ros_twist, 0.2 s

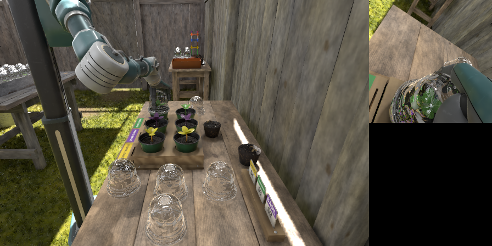R 353 -84 134, 2 0 -100, 58 82 1, 90, tips 14 -6 124, 21 99 125, 3 99 125, -13 92 122, -28 94 108. Base. Camera 153 -1007 470, 31 85 -43, 94 -34 -1

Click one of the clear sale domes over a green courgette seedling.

twist: {linear: {x: 0.001, y: -0.001, z: -0.014}, angular: {x: 0.00, y: 0.00, z: 0.00}}
gripper: {position: 0.075}
thumb: {thumb_x: 0.000, thumb_y: 0.000, thumb_z: 0.000}
index: {index_x: 0.000, index_y: 0.000, index_z: 0.000}
middle: {middle_x: 0.000, middle_y: 0.000, middle_z: 0.000}
ring: {ring_x: 0.000, ring_y: 0.000, ring_z: 0.000}
little: {little_x: 0.000, little_y: 0.000, little_z: 0.000}
cmd_vel: {linear: {x: 0.000, y: 0.000}, angular: {z: 0.00}}
